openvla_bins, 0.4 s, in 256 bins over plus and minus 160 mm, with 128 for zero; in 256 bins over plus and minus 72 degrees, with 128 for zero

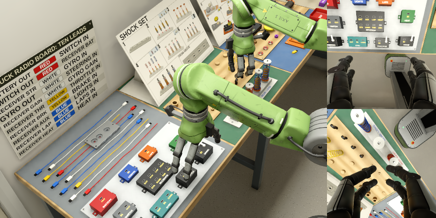R 262 -132 1236, 9 72 68, 24 65 -72, 21, tips 19 -18 146, 18 18 147, -18 18 146, -18 -18 147. L 90 120 967, 9 72 69, 61 -58 54, 126, tips 18 74 147, 18 -74 147, -18 -74 147, -18 74 147. Base. Camera 910, -8 -72 -69

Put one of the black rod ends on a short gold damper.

128 134 184 125 99 100 43 128 128 128 128 128 128 128 128 128 128 128 128 129 128 127 128 128 128 255 128 128 128 128 128 128 128 128 128 128 128 128 128 128 128
